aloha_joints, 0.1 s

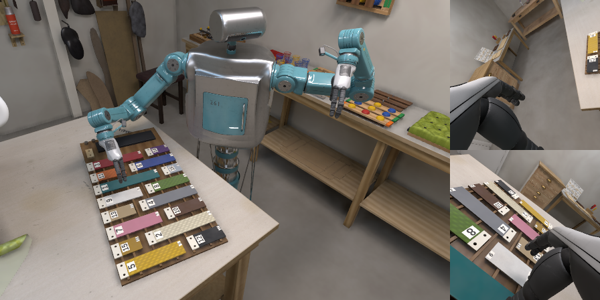R joints 19 40 5 101 65 -84 -31, 469 -348 106, -2 5 -100, 76 64 2, 96, tips 15 -12 123, 21 106 124, 4 106 125. L joints -8 87 72 123 100 -108 32, 314 411 450, 0 0 -100, -100 0 0, 96, tips 15 12 123, 21 -106 124, 4 -106 125. Torso joints 320. Base. Camera 1329 229 937, -79 -14 -59, -22 97 5
[-0.135, 1.527, 1.250, 2.142, 1.747, -1.881, 0.563, 1.00, 0.015, 0.012, 0.123, 0.021, -0.106, 0.124, 0.004, -0.106, 0.125, 0.338, 0.693, 0.092, 1.771, 1.137, -1.474, -0.545, 1.00, 0.015, -0.012, 0.123, 0.021, 0.106, 0.124, 0.004, 0.106, 0.125, 0.320, 0.000, 0.000, 0.000]

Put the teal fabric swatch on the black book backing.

[-0.135, 1.527, 1.249, 2.142, 1.746, -1.880, 0.562, 1.00, 0.015, 0.012, 0.123, 0.021, -0.106, 0.124, 0.004, -0.106, 0.125, 0.285, 0.722, 0.120, 1.789, 1.138, -1.456, -0.595, 1.00, 0.015, -0.012, 0.123, 0.021, 0.106, 0.124, 0.004, 0.106, 0.125, 0.320, 0.000, 0.000, 0.000]
